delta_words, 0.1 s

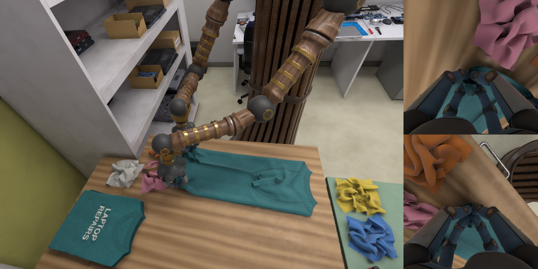R -169 856 684, 0 100 0, 97 0 -23, 5, tips 0 -10 179, 11 5 180, -2 15 176, -15 -1 172. L -216 857 479, -1 100 0, -85 -1 52, 5, tips 0 10 179, 14 -3 180, -1 -15 175, -16 -1 179. Base. Camera 1699, -8 74 66, 99 11 0

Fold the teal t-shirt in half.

R right 14 up 18 near 3 ccw 1 close 5t500521487i467495477m502477485r514501491 L right 14 up 19 near 4 tipaway 0 close 5t500479487i467503477m501521486r531502480 B500500500
